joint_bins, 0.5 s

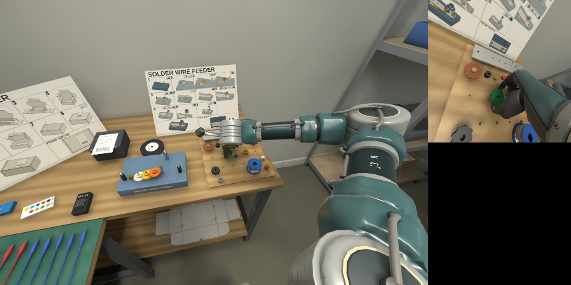R joints 89 72 -107 116 43 -75 97, 504 -339 34, 0 0 -100, 75 -66 0, 20, tips 16 22 124, 16 71 125, 7 44 71, -10 40 63, -21 39 56. Torso joints 609. Base. Head -31 44. Camera 123 -47 554, 61 -37 -70, -52 -86 0

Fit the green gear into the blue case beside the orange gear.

135 123 137 135 139 113 125 16 127 121 130 127 135 130 128 128 124 128 128 126 127 128 126 128 128 128 128 128 128
